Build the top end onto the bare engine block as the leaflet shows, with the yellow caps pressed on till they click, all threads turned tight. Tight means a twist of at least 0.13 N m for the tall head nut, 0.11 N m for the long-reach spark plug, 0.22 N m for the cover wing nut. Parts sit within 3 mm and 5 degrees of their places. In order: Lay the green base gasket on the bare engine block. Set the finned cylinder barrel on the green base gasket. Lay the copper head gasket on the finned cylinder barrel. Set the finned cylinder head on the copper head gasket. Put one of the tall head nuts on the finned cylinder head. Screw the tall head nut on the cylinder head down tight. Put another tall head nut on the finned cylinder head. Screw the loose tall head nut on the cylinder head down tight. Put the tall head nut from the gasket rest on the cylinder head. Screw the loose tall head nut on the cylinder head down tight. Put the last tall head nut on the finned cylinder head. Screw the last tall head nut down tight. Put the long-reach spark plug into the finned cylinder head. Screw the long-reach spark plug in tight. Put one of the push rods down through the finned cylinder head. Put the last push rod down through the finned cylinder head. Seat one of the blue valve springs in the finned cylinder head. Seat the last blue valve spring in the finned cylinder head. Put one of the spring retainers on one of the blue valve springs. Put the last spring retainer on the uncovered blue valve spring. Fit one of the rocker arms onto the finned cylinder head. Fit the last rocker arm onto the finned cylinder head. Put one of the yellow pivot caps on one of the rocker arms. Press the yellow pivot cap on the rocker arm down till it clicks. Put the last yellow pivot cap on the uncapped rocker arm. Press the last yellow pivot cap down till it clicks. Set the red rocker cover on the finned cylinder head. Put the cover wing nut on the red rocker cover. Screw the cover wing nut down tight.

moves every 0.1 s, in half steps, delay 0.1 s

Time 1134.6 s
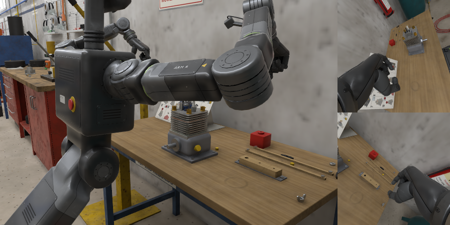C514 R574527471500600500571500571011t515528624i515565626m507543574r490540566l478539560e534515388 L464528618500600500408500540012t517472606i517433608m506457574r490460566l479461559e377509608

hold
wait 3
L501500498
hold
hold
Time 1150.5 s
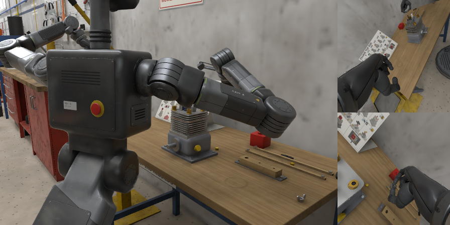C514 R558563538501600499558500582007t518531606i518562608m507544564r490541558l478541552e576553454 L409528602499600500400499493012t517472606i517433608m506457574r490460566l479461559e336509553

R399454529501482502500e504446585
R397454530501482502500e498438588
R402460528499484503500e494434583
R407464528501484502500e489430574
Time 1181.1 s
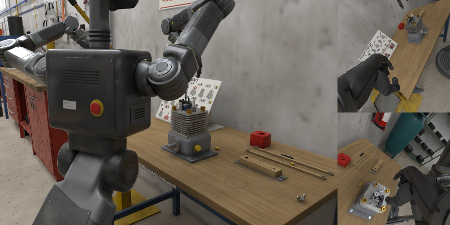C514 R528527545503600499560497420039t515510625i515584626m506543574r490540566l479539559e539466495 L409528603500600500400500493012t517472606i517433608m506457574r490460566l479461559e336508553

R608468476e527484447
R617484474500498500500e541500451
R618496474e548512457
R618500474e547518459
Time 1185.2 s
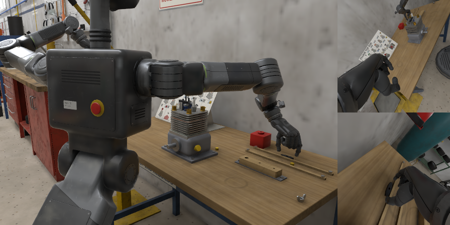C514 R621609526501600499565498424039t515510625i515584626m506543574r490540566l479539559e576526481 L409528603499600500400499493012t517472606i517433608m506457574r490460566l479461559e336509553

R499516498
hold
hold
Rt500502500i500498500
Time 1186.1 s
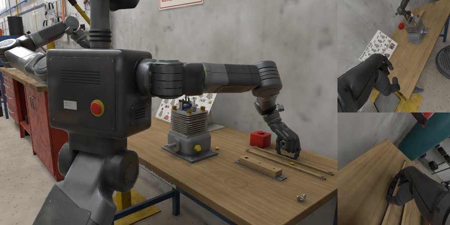C514 R621612526501600499565499424033t515513625i515580626m506543574r490540566l479539559e576528481 L409528603499600500400499493012t517472606i517433608m506457574r490460566l479461559e336509553

Rt500501500i500498500
Rt501506499i501494499m500500499r500501499
Rt501510499i502490499m500500497r500500497l500500497
Rt500511498i501489498l501500497
Rt500513498i501488498m500500497r500500497
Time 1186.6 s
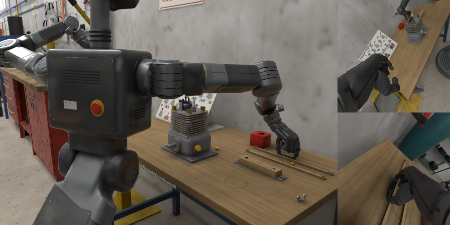C514 R621612526501600499565499424031t515515625i515577625m506543573r490540565l479539559e576528481 L409528603499600500400499493012t517472606i517433608m506457574r490460566l479461559e336509553

Rm500500497r500500497l501501497
Rm500500497
Rm500500497r500500497l500500498
Rt501512499m500500497r500501497l500500498
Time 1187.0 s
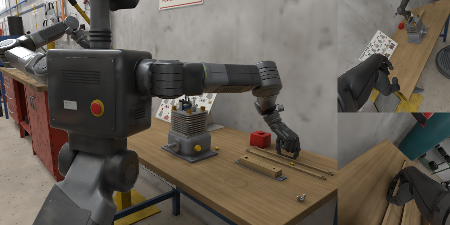C514 R621613526501600499565499424030t515515624i515577625m506543568r490540561l479540554e576528481 L409528603499600500400499493012t517472606i517433608m506457574r490460566l479461559e336509553

hold
R499494498m500500497r500501498l500501498
R499490498
R499482498t501513498m500501498r500501498l500501499
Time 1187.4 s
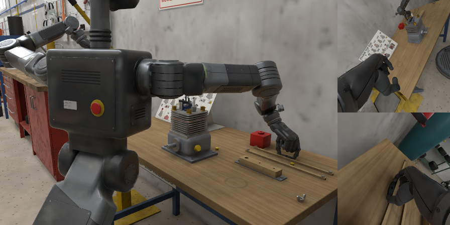C514 R621612526501600499565499424030t515515624i515577625m506544566r490541558l479540552e576528481 L409528603499600500400499493012t517472606i517433608m506457574r490460566l479461559e336509553

R499476498
R501474497
R501476497t501512499m500501499r499501499l500501499
R489462501500510500500
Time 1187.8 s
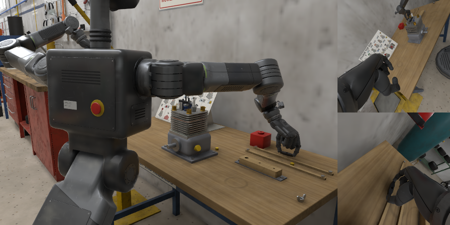C514 R621609526501600499565499424031t515515624i515577625m506544564r490542557l478541551e577526480 L409528603499600500400499493012t517472606i517433608m506457574r490460566l479461559e336509553

R468440507500528500500
R447430515500548500500
R434436519500560500500
R429448519498564501500
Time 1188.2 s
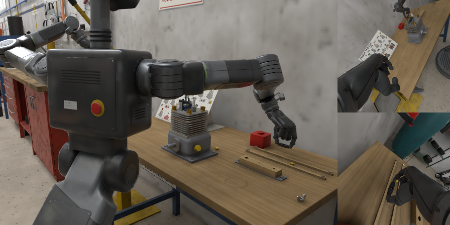C514 R615598528501600499550499414031t515515625i515577625m506545563r490542556l478542551e576522481 L409528603499600500400499493012t517472606i517433608m506457574r490460566l479461559e336509553

R428452517498566501500
R428454517500568500500e485488529
R426452516501568502500e487478524
R427452515501568502500e489474519
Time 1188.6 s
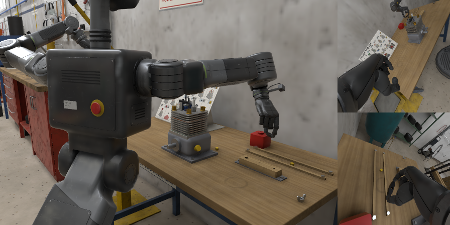C514 R601589532501600499507499400031t515515625i515577625m506545563r490542556l478542551e573520488 L409528603499600500400499493012t517472606i517433608m506457574r490460566l479461559e336508553

R428454517500568500500e491474513
R428454517500568500500e495472507
R428454517499568503500e499480494
R426452518501568502500
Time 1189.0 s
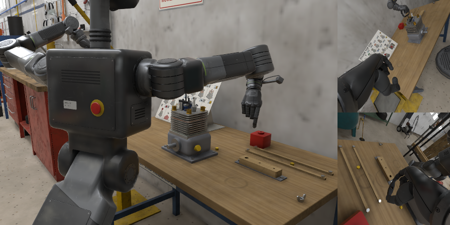C514 R586580535501600499461499408031t515515625i515577625m506545563r490542556l478542551e572515490 L409528603499600500400499493012t517472606i517433608m506457574r490460566l479461559e336509553

R428454517501566502500
R428452517501568502500
R428454517501568502500
R428454517501568502500
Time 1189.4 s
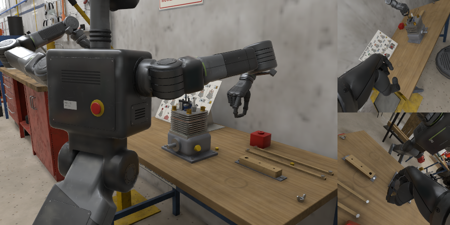C514 R571570540500600499424499435031t515515625i515577625m506545563r490542556l478542551e573511486 L409528603500600500400500493012t517472606i517433608m506457574r490460566l479461559e336509553

R427454515501568502500
R427452515501568502500
R428452517500568500500
R426454518500568500500
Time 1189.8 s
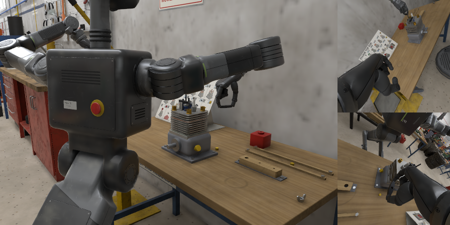C514 R557561543499600499403499477031t515515625i515577625m506545563r490542556l478542551e576507478 L409528603500600500400500493012t517472606i517433608m506457574r490460566l479461559e336509553

R426454518501568502500
R426452518503570501500
R428452517503570501500
R428454517503568501500
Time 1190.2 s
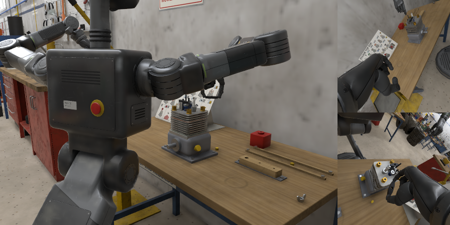C514 R540551548500600499405500530031t515515625i515577625m506545563r490542556l478542551e577501468 L409528603499600500400499493012t517472606i517433608m506457574r490460566l479461559e336509553

R428454517501566502500e487450477
R430458516501564502500
R435466516501560502500e471430492
R450486511501548502500
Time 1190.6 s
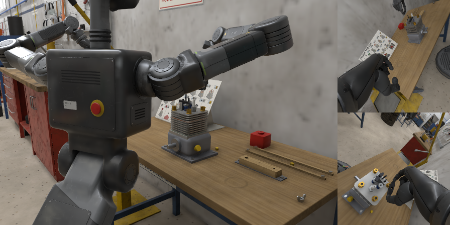C514 R526542551499600500427499569031t515515625i515577625m506545563r490542556l478542551e573490465 L409528603499600500400499493012t517472606i517433608m506457574r490460566l479461559e336509553

R471512505500528500500
R489524501500512500500
hold
Rt502513498r500501500
